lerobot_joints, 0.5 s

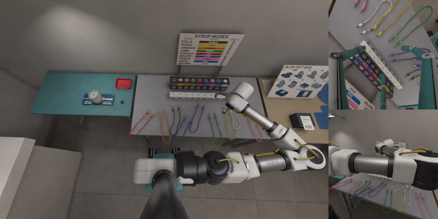R joints 68 89 -71 136 73 -84 -62, 443 -430 252, 24 -10 -97, -32 93 -18, 123, tips 0 -67 200, 59 34 200, -59 34 200. Torso joints 494. Base. Head 0 68. Camera 30 -12 1144, 37 1 -93, 0 -100 -1
{"j1.pos": 68.4, "j2.pos": 88.9, "j3.pos": -71.0, "j4.pos": 135.8, "j5.pos": 73.3, "j6.pos": -83.8, "j7.pos": -62.1, "grip.pos": 70, "thumb_x.pos": 0.0, "thumb_y.pos": -67.2, "thumb_z.pos": 199.8, "index_x.pos": 59.1, "index_y.pos": 33.9, "index_z.pos": 199.8, "middle_x.pos": -59.1, "middle_y.pos": 33.9, "middle_z.pos": 199.8, "t1.pos": 494.3, "forward.pos": 0.0, "left.pos": 0.0, "turn_left.pos": 0.0, "pan.pos": 0.1, "tilt.pos": 68.0}

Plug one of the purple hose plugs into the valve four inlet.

{"j1.pos": 52.4, "j2.pos": 76.2, "j3.pos": -84.4, "j4.pos": 133.5, "j5.pos": 24.0, "j6.pos": -72.7, "j7.pos": -65.4, "grip.pos": 46, "thumb_x.pos": 0.0, "thumb_y.pos": -43.9, "thumb_z.pos": 199.8, "index_x.pos": 39.5, "index_y.pos": 22.8, "index_z.pos": 199.8, "middle_x.pos": -39.5, "middle_y.pos": 22.8, "middle_z.pos": 199.8, "t1.pos": 494.3, "forward.pos": -0.1, "left.pos": 0.1, "turn_left.pos": 0.0, "pan.pos": 0.1, "tilt.pos": 68.0}
